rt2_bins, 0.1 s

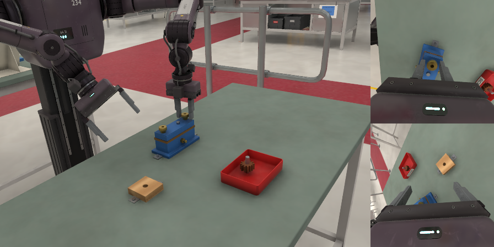R 495 -91 177, 58 28 -76, -37 -74 -56, 110. L 466 191 98, 0 0 -100, 95 30 0, 37. Base. Camera 1230 -542 552, -66 63 -42, 71 70 -6

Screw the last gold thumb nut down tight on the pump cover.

0 128 128 128 128 128 128 1 128 128 129 128 127 170 170 128 128 128
